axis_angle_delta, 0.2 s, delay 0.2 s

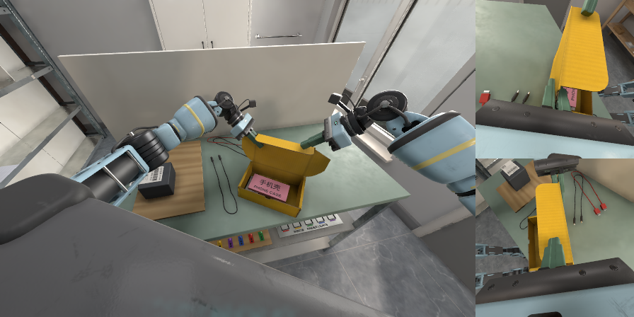R 561 -51 1087, 1 68 -73, 100 -1 0, 0. L 595 100 1021, -8 -78 -62, -100 3 9, 3. Base. Camera 113 27 1425, 66 23 -71, 33 -94 0

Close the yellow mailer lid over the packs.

right position: 0.5 -0.7 0.7; rotation: -0.54 0.43 0.72 1.1; gripper: 1.5
left position: 0.3 0.1 0.0; rotation: -0.14 0.32 0.94 1.5; gripper: 0.0
base: 0.0 0.0 0.0
